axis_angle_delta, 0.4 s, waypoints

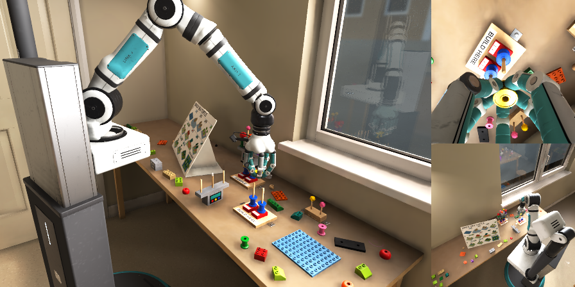R 424 -377 163, 0 0 -100, 84 -54 0, 19, tips 0 -15 146, 17 -6 146, 12 16 146, -11 15 147, -14 -4 146. Base. Camera -372 -870 619, 71 62 -35, 66 -75 1

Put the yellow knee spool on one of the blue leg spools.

position: -0.2 0.3 -0.3; rotation: -0.89 -0.45 -0.01 0.6; gripper: 0.4; thumb: 0.0 1.4 -0.9; index: -2.1 0.8 -1.3; middle: -1.3 -1.7 -1.3; ring: 1.5 -1.9 -1.5; little: 1.9 0.6 -1.2
base: 0.0 0.0 0.0
